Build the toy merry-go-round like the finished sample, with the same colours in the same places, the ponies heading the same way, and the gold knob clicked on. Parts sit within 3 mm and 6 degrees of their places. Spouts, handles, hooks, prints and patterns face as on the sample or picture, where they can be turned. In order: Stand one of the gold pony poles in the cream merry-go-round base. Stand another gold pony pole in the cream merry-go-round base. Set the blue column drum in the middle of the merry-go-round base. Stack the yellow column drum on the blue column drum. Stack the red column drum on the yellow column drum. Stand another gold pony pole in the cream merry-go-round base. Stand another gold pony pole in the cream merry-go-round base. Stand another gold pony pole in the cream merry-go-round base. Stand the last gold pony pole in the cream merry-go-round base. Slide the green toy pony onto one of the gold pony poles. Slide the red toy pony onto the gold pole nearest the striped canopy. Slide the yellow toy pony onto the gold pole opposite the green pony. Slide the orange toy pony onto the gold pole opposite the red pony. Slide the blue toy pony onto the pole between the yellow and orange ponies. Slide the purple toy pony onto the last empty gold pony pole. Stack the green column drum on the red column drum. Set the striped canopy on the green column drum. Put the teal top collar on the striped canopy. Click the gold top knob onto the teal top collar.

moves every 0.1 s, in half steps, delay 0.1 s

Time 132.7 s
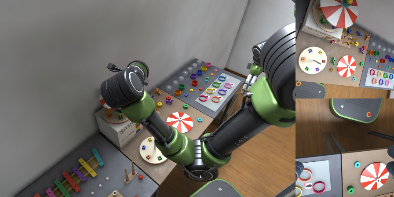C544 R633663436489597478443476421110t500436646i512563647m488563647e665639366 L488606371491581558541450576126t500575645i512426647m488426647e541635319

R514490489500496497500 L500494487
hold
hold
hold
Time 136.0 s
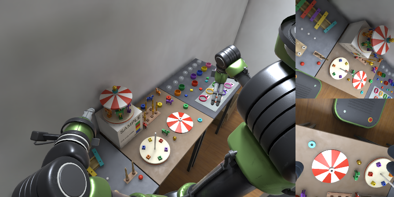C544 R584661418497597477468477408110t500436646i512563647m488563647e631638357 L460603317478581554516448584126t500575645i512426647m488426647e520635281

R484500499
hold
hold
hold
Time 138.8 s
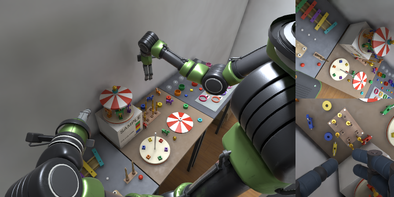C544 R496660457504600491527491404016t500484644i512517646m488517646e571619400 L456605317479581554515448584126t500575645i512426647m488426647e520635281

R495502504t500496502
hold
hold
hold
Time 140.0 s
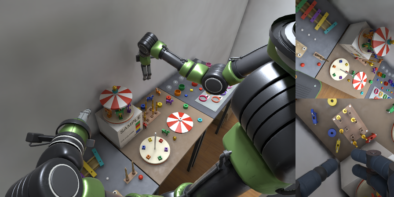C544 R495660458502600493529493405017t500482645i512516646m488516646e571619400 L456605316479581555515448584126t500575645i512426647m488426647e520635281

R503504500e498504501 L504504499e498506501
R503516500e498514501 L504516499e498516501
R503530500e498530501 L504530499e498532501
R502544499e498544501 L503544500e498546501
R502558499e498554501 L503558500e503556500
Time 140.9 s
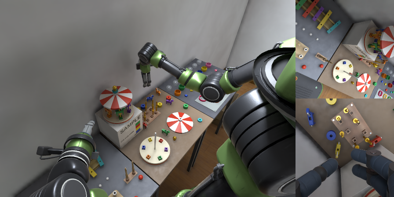C544 R495675458502600493529493405017t500482645i512516646m488516646e571632400 L456619316479581555515448584126t500575645i512426647m488426647e521648281

R503556500e498556501 L504556499e498558501
R503558500e498556501 L504556499e498558501
R503558500e498556501 L503556500e498558501
R503556500e498556501 L503556500e498558501
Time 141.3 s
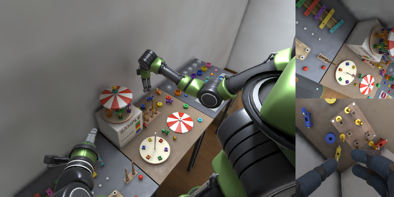C544 R495683458502600493529493405017t500482645i512516646m488516646e571639400 L457628316479581555515448584126t500575645i512426647m488426647e522655281

R503556500e498556501 L503556500e498558501
R504554499e498556501 L503554500e497558500
R503554498e498556501 L503554500e497556500
R502556499e498556501 L503554500e498556501
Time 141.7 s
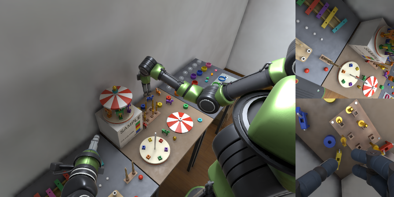C544 R495692458502600493529493405017t500482645i512516646m488516646e571648400 L456637317479581555515448584126t500575645i512426647m488426647e522664281

R502554499e498556501 L504554499e498556501
R503552500e498556501 L503554498e497556500
R503546500e497554502 L503548498e492554499
R503536500e497548502 L502536499e487546500
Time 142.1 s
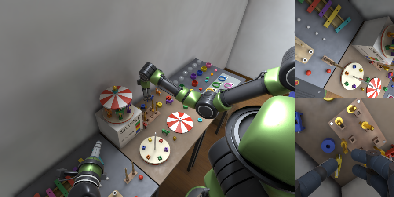C544 R495701458502600493529493405017t500482645i512516646m488516646e571657400 L457645316479581555515448584126t500575645i512426647m488426647e521673281

R503522500e497532502 L503522500e489530499
hold
hold
hold
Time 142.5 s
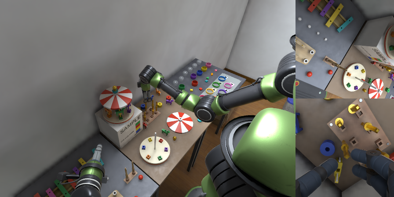C544 R495705458502600493529493405017t500482645i512516646m488516646e571664400 L456649316479581554515448584126t500575645i512426647m488426647e520679280

hold
R503522500
R503544498
R503566498
R503574498 L503498500
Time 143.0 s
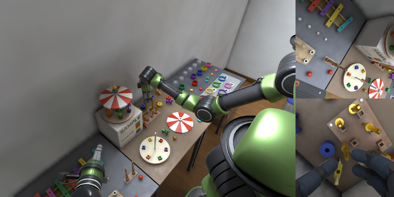C544 R495707458502600493529493405017t500482645i512516646m488516646e571664400 L457649316479581555515448584126t500575645i512426647m488426647e520679281

R503568500
R503554500
R503534500501502502500
hold
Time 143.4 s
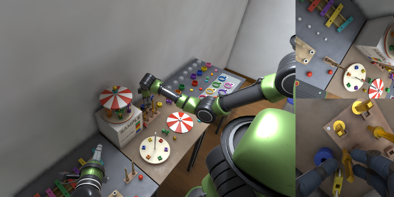C544 R495719458502600493529493405017t500482645i512516646m488516646e572665399 L457649316479581555515448584126t500575645i512426647m488426647e520679280

hold
Rt500504500i500496500m500496500
Rt500505500i500495500m500495500
Rt500505500
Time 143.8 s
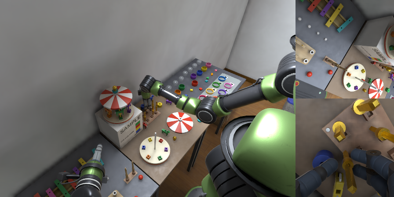C544 R495720458502600494528493404016t500483645i512516646m488516646e573665399 L457649316479581555515448584126t500575645i512426647m488426647e520679281

Rt500505500i500495500m500495500
Rt500505500i500495500m500495500
Rt500501500i500495500m500495500
Rt500502499i500498499m500499499
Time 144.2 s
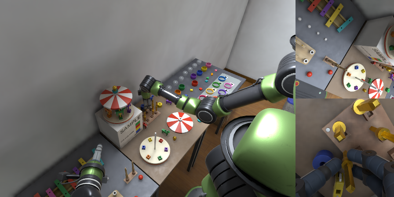C544 R495720458502600494528493404006t500488646i512511647m488511647e573665399 L457649316479581555515448584126t500575645i512426647m488426647e520679281

Rt500505497i500497498m500497498
Rt500510495i500495497m500496497
Rt500509496i500494497m500495498
hold
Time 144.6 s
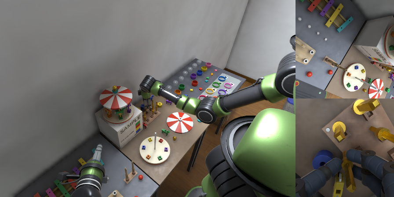C544 R495720458502600494528493404004t500489645i512511647m488510646e573665399 L457649316479581555515448584126t500575645i512426647m488426647e520679281

Rm500494498
hold
hold
R503494500 L503494500
R503482500e497480502 L503480500e500482500
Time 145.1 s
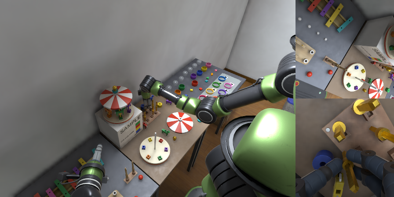C544 R495720458502600494528493404003t500490644i512510646m488510646e573665399 L457649316479581555515448584126t500575645i512426647m488426647e520679281

R503462500e497462502 L503462500e498464501
R502444499e497446502 L503444500e496448501
R502434499e497442502 L504434499e492442499
R502434499e497442502 L504434499e492442499
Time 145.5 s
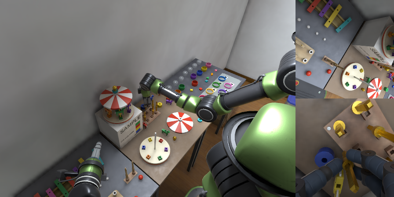C544 R495716458502600494528493404003t500490644i512510646m488510646e573661399 L456645317479581555515448584126t500575645i512426647m488426647e519675280

R503442500e497442502 L504442499e497444500
R503458500e498444501 L503458500e510450503
hold
hold
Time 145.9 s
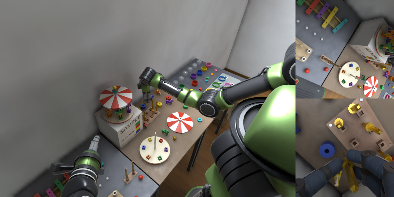C544 R495707458502600494528493404003t500490644i512510646m488510646e572652399 L457635316479581554515448584126t500575645i512426647m488426647e519666280

hold
L502496499
hold
hold
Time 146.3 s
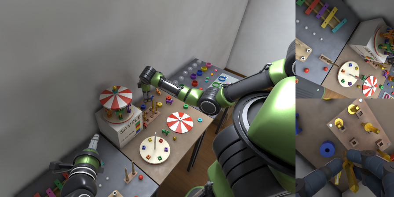C544 R495706458502600494528493404003t500490644i512510646m488510646e573650399 L456634317479581555515448584126t500575645i512426647m488426647e520664281

hold
R503482500
R503466498
R504442495499504498500
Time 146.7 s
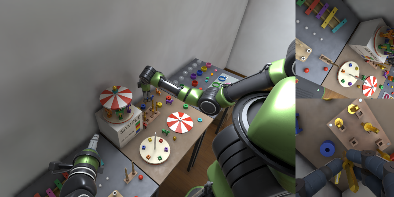C544 R495705458502600494528493404003t500490644i512510646m488510646e573650399 L456634316479581555515448584126t500575645i512426647m488426647e520664280

R506424488498510497500t500506498i500493497
R508416468496516495500
R513420445498524494500
R519434410498530491500
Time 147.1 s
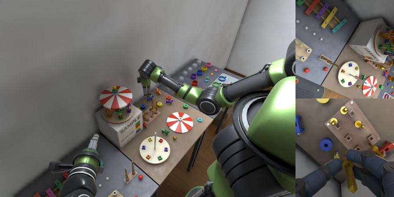C544 R496694456503600493523492403003t500489645i512510646m488510646e572650399 L456634316479581554515448584126t500575645i512426647m488426647e520664280

R524452380498534491500
R525474359498536494500
R526496348498538494500
R527514345498538497500
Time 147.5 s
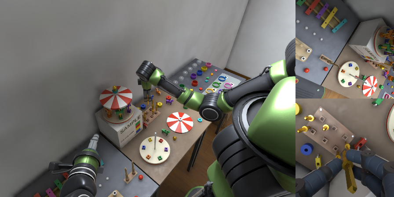C544 R499686434505599491502491400003t500489645i512510646m488509646e573654389 L456634316479581555515448584126t500575645i512426647m488426647e520664280

R524532345497538500500
R522550352497538502500
R517568363498538504500
R516586387498536504500
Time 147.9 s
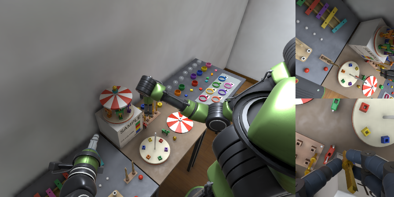C544 R502692413503599490484490402003t500489645i512510646m488509646e577657381 L456634316479581555515448584126t500575645i512426647m488426647e520664280

R513596412498532504500
R509590443498526504500
R507576467498520504500
R505550486
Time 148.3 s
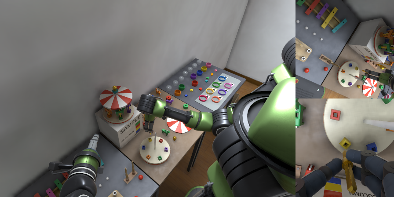C544 R503707399498599489467489406003t500489645i512510646m488509646e583661375 L456634316479581555515448584126t500575645i512426647m488426647e520664281

hold
hold
hold
hold
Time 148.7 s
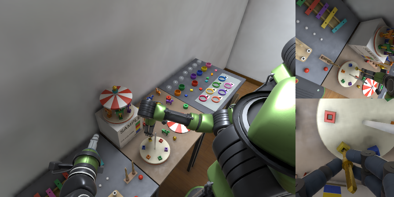C544 R503711399497599489465489407003t500489645i512510646m488509646e583661375 L456634316479581555515448584126t500575645i512426647m488426647e520664281

hold
R502502499501496502500
R500504500503494500500
R500506500504492499500
R500506500504490499500
R500508500504492499500
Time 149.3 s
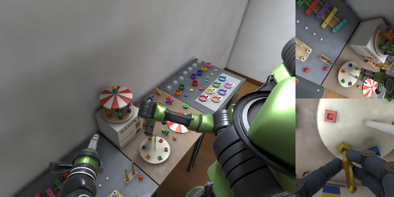C544 R503711399498599490467490406003t500489645i512510646m488509646e584661375 L456634316479581555515448584126t500575645i512426647m488426647e520664281

R502510499504494499500
R502514499503496500500
R502516499
R503518500
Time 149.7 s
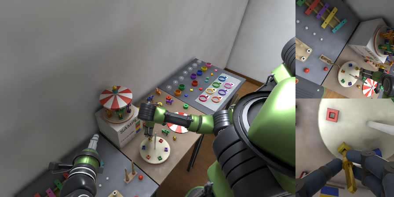C544 R503713398499600492471492405003t500489645i512510646m488509646e584661374 L456634316479581555515448584126t500575645i512426647m488426647e520664281

R503518500
R503518500
R503518500
R503514500
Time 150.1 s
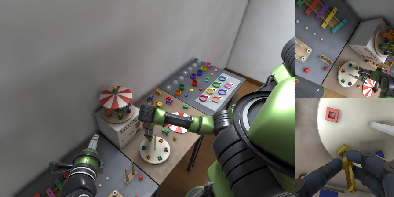C544 R503716398499600492471492405003t500489645i512510646m488509646e584661374 L456634316479581555515448584126t500575645i512426647m488426647e520664281

hold
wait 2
Rt500503499i500497499m500497499
Rt500499500i500500501m500500501
Rt500498500i500501500m500502500
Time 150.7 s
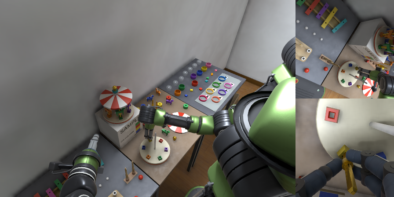C544 R503717398498600492471492405003t500489645i512510646m488509646e584661374 L456634316479581555515448584126t500575645i512426647m488426647e520664281

Rt500497500i500503500m500503500
Rt500496500i500504500m500504500
Rt500494500i500507500m500507500
Ri500506500m500507500
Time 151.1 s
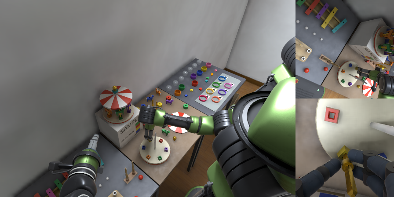C544 R503718398499600492471492405012t500485645i512514646m488513646e584661374 L456634316479581555515448584126t500575645i512426647m488426647e520664281

Ri500504500m500505500
hold
hold
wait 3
R503470500
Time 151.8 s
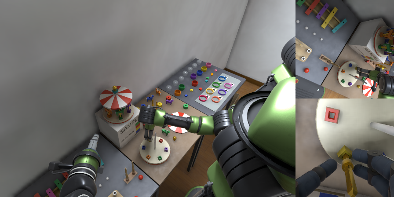C544 R503718398499600492471492405020t500481645i512518646m488518646e584661374 L456634316479581555515448584126t500575645i512426647m488426647e520664281

R503442500
R501416502
R502406506500502500500
R504418528500510500500
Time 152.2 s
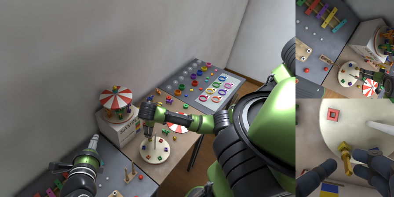C544 R503709399498600492471492405020t500481645i512518646m488518646e584661374 L456634316479581555515448584126t500575645i512426647m488426647e520664281

R507436558502518499500
R509454599502522499500
R512460633502526499500
R515464656502526499500
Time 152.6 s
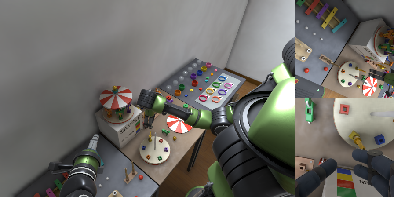C544 R503699408498600493463493407020t500481645i512518646m488518646e581660377 L456634316479581555515448584126t500575645i512426647m488426647e520664281

R515466666502526499500
R516464670503524500500
R514464669501524502500
R515464666501524502500
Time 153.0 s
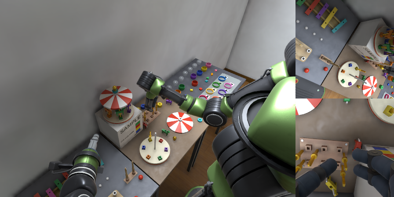C544 R505694434497600493450493414020t500481645i512518646m488518646e576656387 L456634316479581555515448584126t500575645i512426647m488426647e520664281

R515468656501526502500
R512478630501526502500
R512492597501524502500
R508498559
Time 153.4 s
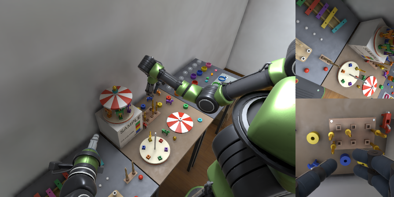C544 R507690459496600494438492422020t500481645i512518646m488518646e570647402 L456634316479581554515448584126t500575645i512426647m488426647e520664280

hold
hold
hold
hold
L503500500
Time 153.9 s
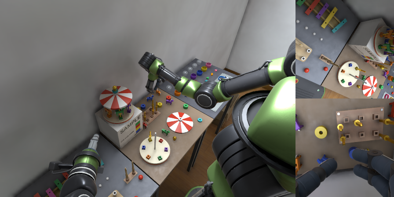C544 R507690463495600494435493424020t500481645i512518646m488518646e569645404 L456634316479581555515448584126t500575645i512426647m488426647e520664280

R503510500e498508501 L503508500e498510501
R503526498e498526501 L503526500e498526501
R503546498e498542501 L503544500e501544502
R502560499e500552500 L503560500e507554502
R503566500e498554501 L503564500e510558503
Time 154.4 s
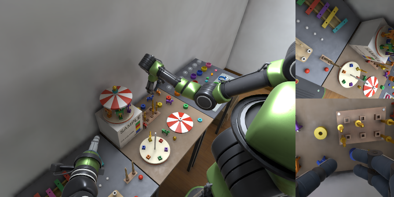C544 R507693463495600494435493424020t500481645i512518646m488518646e569648404 L457638316479581554515448584126t500575645i512426647m488426647e520668281

R503562500e498554501 L503562500e507558502
R503548500e498554501 L503548500e494554499
R503528500e497540502 L504530499e489540499
hold
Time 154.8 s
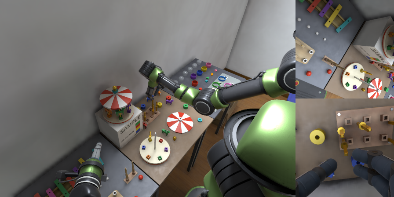C544 R507703463495600494435493424020t500481645i512518646m488518646e569657404 L456647317479581555515448584126t500575645i512426647m488426647e521676281

hold
hold
hold
R502522499500498500500 L503498500
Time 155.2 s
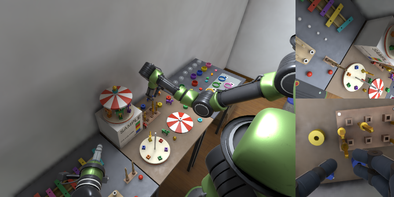C544 R507705463495600495435493424020t500481645i512518646m488518646e569660404 L457649316479581555515448584126t500575645i512426647m488426647e520679281

R502546499500494500500
R502568499
R502576499
R502568499
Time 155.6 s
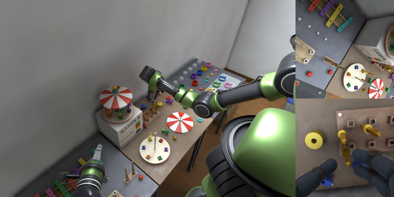C544 R507713463496600494437493423020t500481645i512518646m488518646e570661404 L457649317479581554515448584126t500575645i512426647m488426647e520679281

R502554499
R502534499
hold
hold
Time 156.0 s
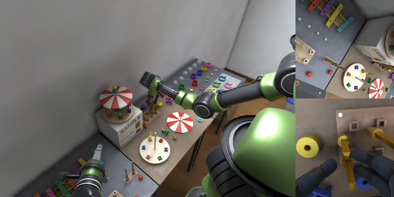C544 R507720463496600494437493423020t500481645i512518646m488518646e570661403 L457649317479581554515448584126t500575645i512426647m488426647e520679281

Rt500503500i500497500m500496500
Ri500496500
Rt500504500m500496500
Rt500504500i500496500m500496500
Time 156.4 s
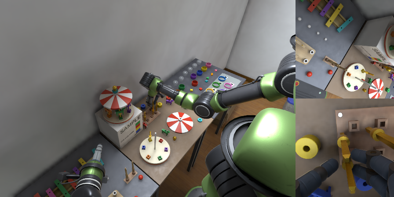C544 R507721463496600494437493423015t500484645i512516646m488515646e570661403 L457649316479581555515448584126t500575645i512426647m488426647e520679281

Ri500496500m500496500
Rt500504500i500496500m500496500
Rt500504500i500496500m500495500
Rt500501500i500496500m500495500
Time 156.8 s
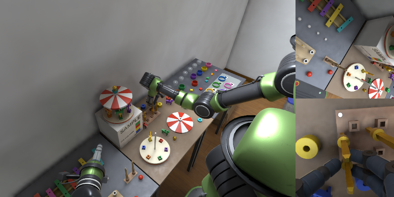C544 R507721463496600494437493423007t500488645i512511646m488511647e570661403 L457649317479581555515448584126t500575645i512426647m488426647e520679281

Ri500499500m500499500
Rt500503498i500498498m500498498
Rt500508497i500496498m500496498
Rt500509496i500495497m500495497
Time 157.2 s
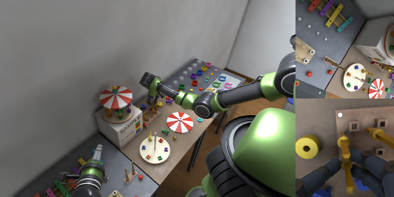C544 R507721463496600494437493423006t500488645i512511646m488510646e570661403 L457649316479581555515448584126t500575645i512426647m488426647e520679281

Rt500507497i500495498
Rm500494497
Rm500494498
hold
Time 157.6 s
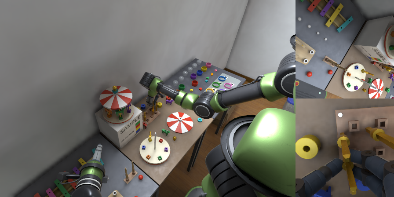C544 R507721463496600494437493423004t500490644i512510646m488510646e570661403 L457649317479581555515448584126t500575645i512426647m488426647e520679281

hold
R503482500
R503468500501500502500
R501456502503506508500
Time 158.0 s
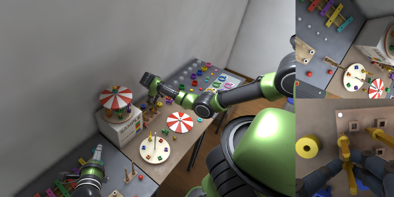C544 R507720463496600494437493423004t500490644i512510646m488510646e570661403 L457649317479581554515448584126t500575645i512426647m488426647e520679281

R501452502505514516500
R498450501507530532500
R497448502510546548500
R498448497508558559500
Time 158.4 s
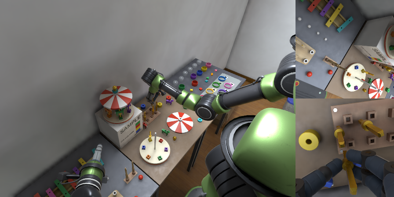C544 R506712463485599499431488429004t500490644i512510646m488510646e572663402 L457649316479581555515448584126t500575645i512426647m488426647e520679281

R499448488505566565500
R502454476502570564500
R504460466497574565500
R509472453492576562500
